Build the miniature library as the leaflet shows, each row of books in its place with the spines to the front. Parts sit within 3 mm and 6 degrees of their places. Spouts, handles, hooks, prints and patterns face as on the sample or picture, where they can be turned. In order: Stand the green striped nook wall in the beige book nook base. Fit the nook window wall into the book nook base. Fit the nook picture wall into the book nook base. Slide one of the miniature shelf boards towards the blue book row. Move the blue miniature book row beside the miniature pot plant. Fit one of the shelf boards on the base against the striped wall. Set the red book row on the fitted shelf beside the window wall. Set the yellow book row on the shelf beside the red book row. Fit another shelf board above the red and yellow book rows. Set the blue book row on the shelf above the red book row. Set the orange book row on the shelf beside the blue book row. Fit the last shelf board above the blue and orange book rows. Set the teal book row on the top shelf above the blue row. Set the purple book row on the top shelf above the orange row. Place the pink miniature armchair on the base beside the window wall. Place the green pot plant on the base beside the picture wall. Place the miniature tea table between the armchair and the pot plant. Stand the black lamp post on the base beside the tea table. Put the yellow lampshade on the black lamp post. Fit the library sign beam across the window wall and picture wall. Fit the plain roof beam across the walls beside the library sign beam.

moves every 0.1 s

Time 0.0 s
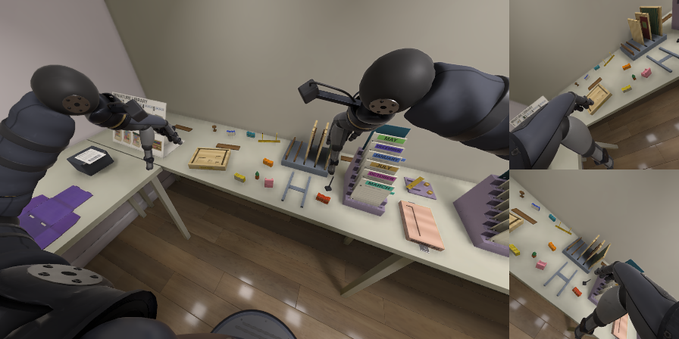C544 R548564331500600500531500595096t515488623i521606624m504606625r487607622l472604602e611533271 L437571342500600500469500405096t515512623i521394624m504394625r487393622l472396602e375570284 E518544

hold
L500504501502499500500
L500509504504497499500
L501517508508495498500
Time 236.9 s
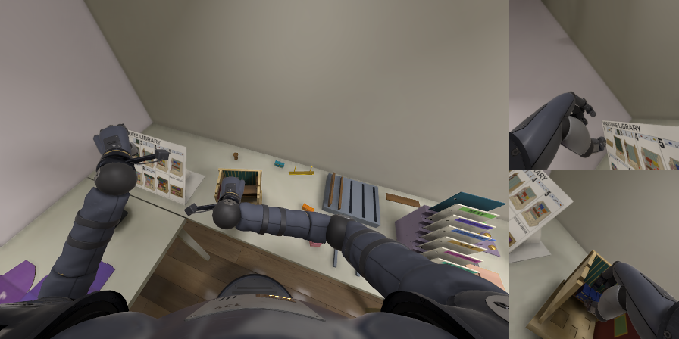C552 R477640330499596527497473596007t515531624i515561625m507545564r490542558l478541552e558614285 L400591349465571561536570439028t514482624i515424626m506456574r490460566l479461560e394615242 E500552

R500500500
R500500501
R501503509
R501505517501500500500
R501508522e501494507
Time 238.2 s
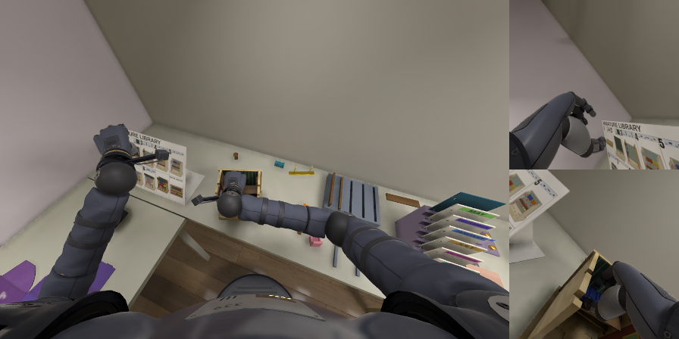C552 R478645340498596529497471596007t515531624i515562625m507545564r490542558l478541552e559612287 L400591349465571561536570439028t514482624i515424626m506456574r490460566l479461560e394615242 E500552

Rt500502500i500498500
Rt500499500i500501500
Rt500498500i500502500
Rt500496500i500503500
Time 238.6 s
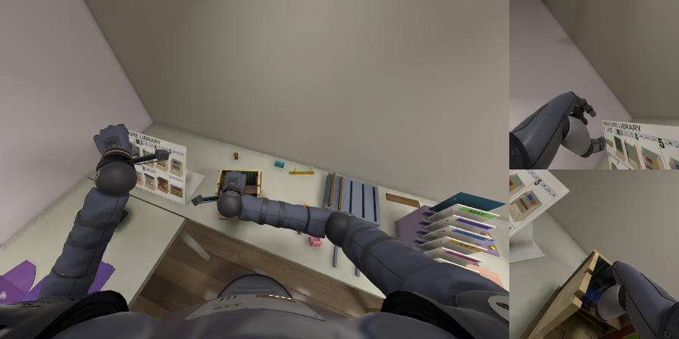C552 R478645340498596529497471596009t515530624i515564626m507545564r490542558l478541552e559612287 L400591349465571561536570439028t514482624i515424626m506456574r490460566l479461560e394615242 E500552

Rt500496500i500504500
Ri500504500m500500502r500499502l500499501
Rt500498500m500501504r500498503l500500503
Rm500500506r500499503l500499503
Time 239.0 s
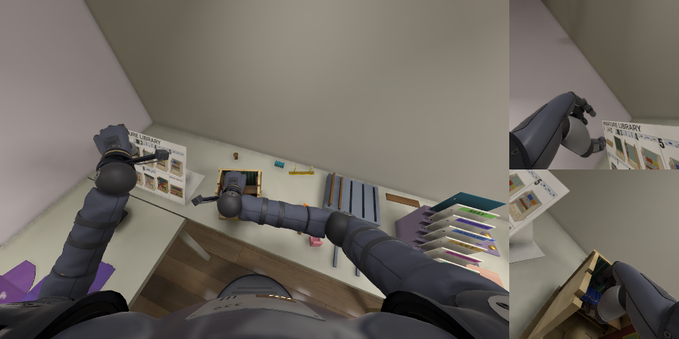C552 R478645340499596529497471596015t515526624i515568626m507545567r490541560l478541554e559612287 L400591349465571561536570439028t514482624i515424626m506456574r490460566l479461560e394615242 E500552

Rt500499500
R500499500t500499500r500500502l500500502
R500493500m499500502r500500502l500500502
R500485499m499500502r500500502
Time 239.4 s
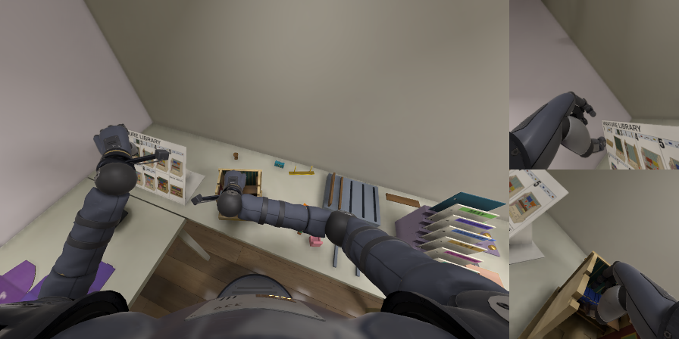C552 R478643340498596529497471596016t515525624i515568626m506544571r490541562l478540557e559612287 L400591349465571561536570439028t514482624i515424626m506456574r490460566l479461560e394615242 E500552

R499481497m500500502r500500502l501500502
R499482494m500500502r500500502
R500487494r500500502
R500493495l500499501
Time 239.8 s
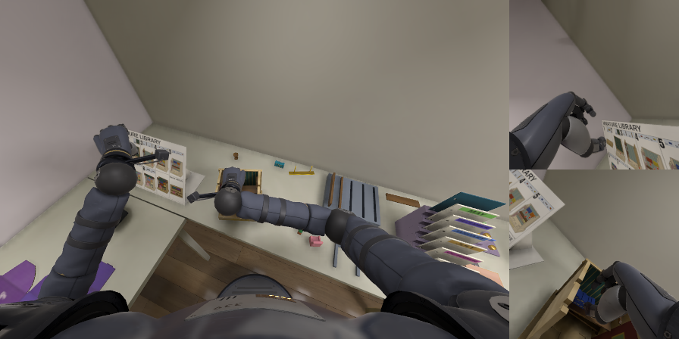C552 R477637338498596529497471596016t515525624i516568626m506544573r490541565l479540558e558611288 L400591349465571561536570439028t514482624i515424626m506456574r490460566l479461560e394615242 E500552

Rm500499501r500499501
R500499499r500499501
Rl501500501
Rl501500501
R501499500t500497500i499503499e501497503
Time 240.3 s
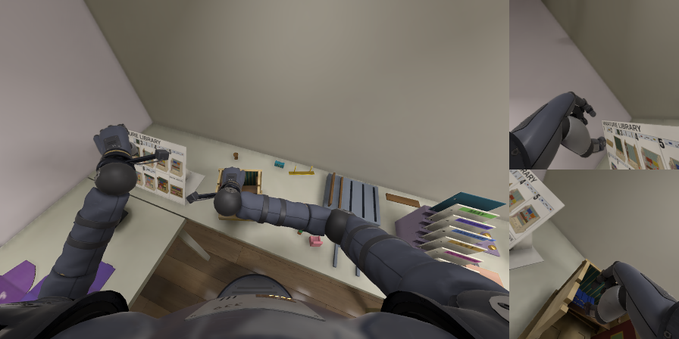C552 R477636338498596529497471596016t515525624i516568626m506543574r490540566l479539560e558611288 L400591349465571561536570439028t514482624i515424626m506456574r490460566l479461560e394615242 E500552

R506492498500502499500
R512484495499504498500i500502500
R521474492499506498500
R530469490499508498500
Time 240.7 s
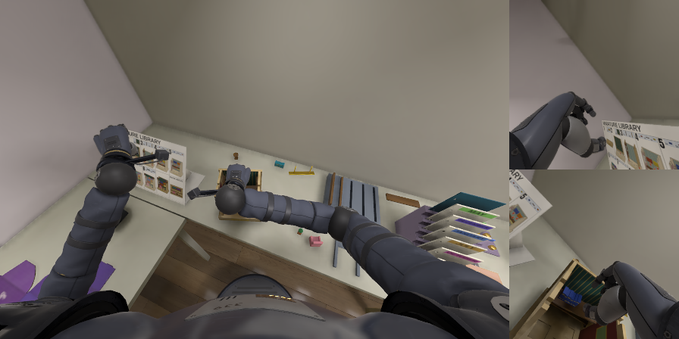C552 R484628335502596528503472596020t515522624i515571625m506543574r490540566l479539560e560610289 L400591349465571561536570439028t514482624i515424626m506456574r490460566l479461560e394615242 E500552

R539470489499509497500e516495505
R545476490499509496500e522494504
R550486492499509496500e528497498
R552496494498510497500e531504487
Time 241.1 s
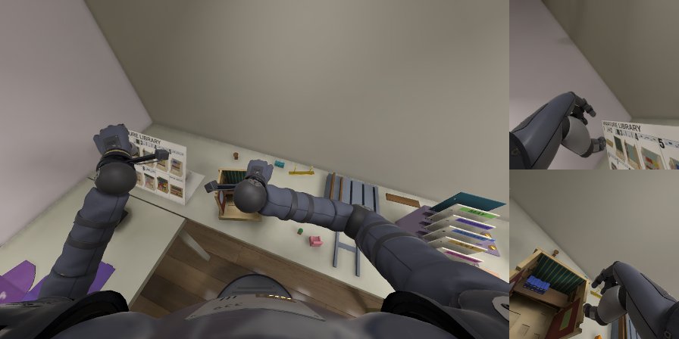C552 R504619331510596526515473595020t515522624i515571625m506543574r490540566l479539560e569608290 L400591349465571561536570439028t514482624i515424626m506456574r490460566l479461560e394615242 E500552

R553507496498510497500e533508481
R552515498498510497500e536505480
R550521500498510496500
R547524501498509497500
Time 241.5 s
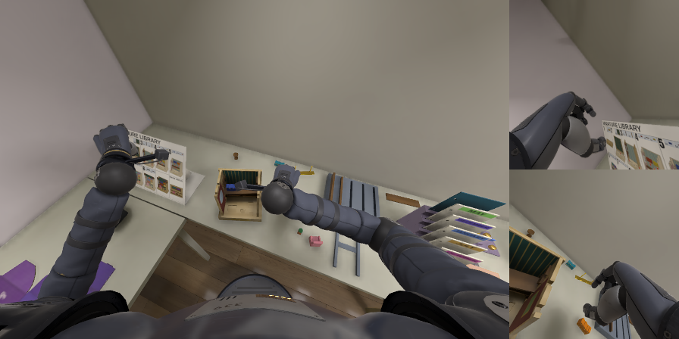C552 R526626330518596521528475593020t515522624i515571625m506543574r490540566l479539560e584611281 L400591349465571561536570439028t514482624i515424626m506456574r490460566l479461560e394615242 E500552

R545529501498509497500
R543532500498510497500e529498478
R540535500498510497500
R537537500498509497500
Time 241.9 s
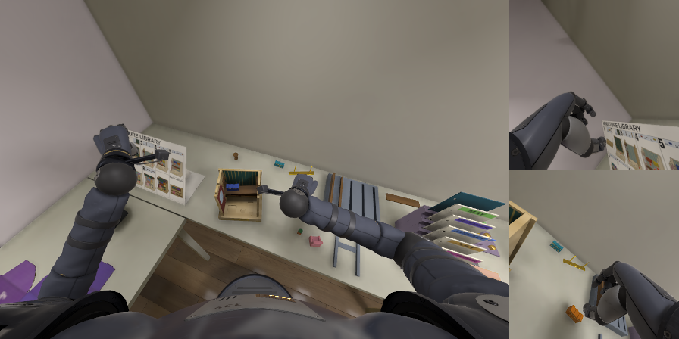C552 R545640330524596515539477589020t515522624i515571625m506543574r490540566l479539560e596610271 L400591349465571561535570439028t514482624i515424626m506456574r490460566l479461560e394615242 E500552

R534541500498509497500
R530542500498509498500
R524538499498508498500e505502489
R517531499499506499500e502502494
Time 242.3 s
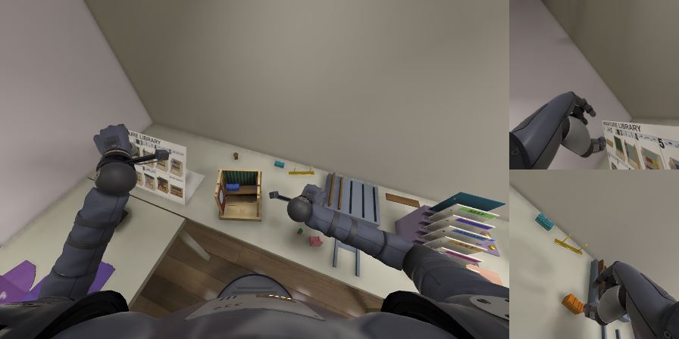C552 R557657330529595509549478584020t515522624i515571625m506543574r490540566l479539560e601611264 L400591349465571561536570439028t514482624i515424626m506456574r490460566l479461560e394615242 E500552

R510520500500504499500
R505511500
R501504500500501500500
hold
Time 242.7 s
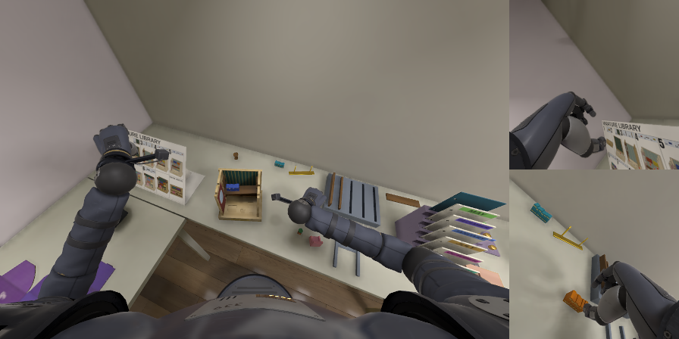C552 R559662330529595508552478583020t515522624i515571625m506543574r490540566l479539560e601612263 L400591349465571561536570439028t514482624i515424626m506456574r490460566l479461560e394615242 E500552

hold
hold
R500506500
R500514500499500500500
R500519500
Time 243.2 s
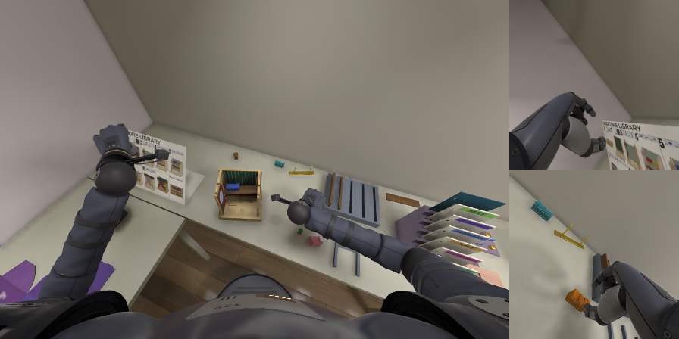C552 R559664330529595507552478583020t515522624i515571625m506543574r490540566l479539560e600613263 L400591349465571561536570439028t514482624i515424626m506456574r490460566l479461560e394615242 E500552

R500520500
R500519500
R500515500
R500508500
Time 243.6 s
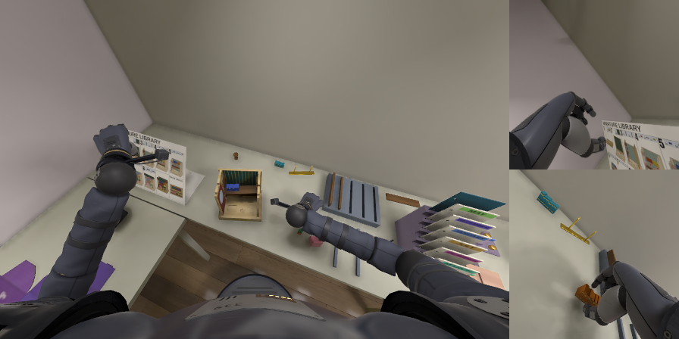C552 R559672330529595507552478583020t515522624i515571625m506543574r490540566l479539560e598615261 L400591349465571561536570439028t514482624i515424626m506456574r490460566l479461560e394615242 E500552

hold
hold
Rt500504500i499496500
Rt500505500i499495500
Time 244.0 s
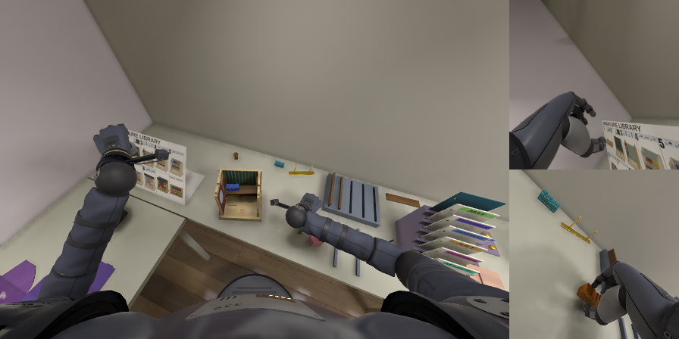C552 R559673330529595507552478583017t515524624i515569626m506543574r490540566l479539560e597615261 L400591349465571561536570439028t514482624i515424626m506456574r490460566l479461560e394615242 E500552

Ri500495500
Rt500504500i500494500
Rt500503500i501494500
Rt500503500i500494500
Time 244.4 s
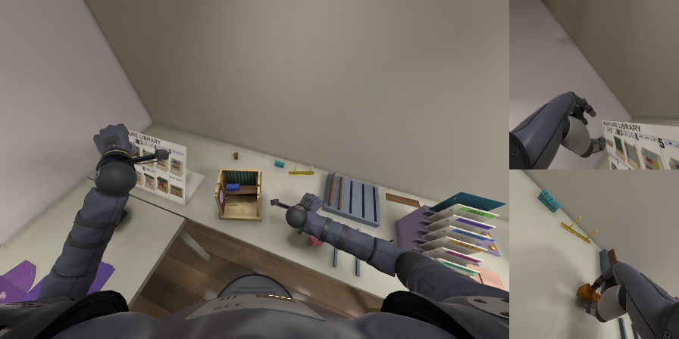C552 R559673330529595507552478583009t515529624i515563626m506543574r490540566l479539560e598615261 L400591349465571561536570439028t514482624i515424626m506456574r490460566l479461560e394615242 E500552

Rt500503500i501494500
Rt500499500i500498499
Rt501504499i501495498r500500499l500500499
Rt501507498i501493497m500500497r500500497l500500497
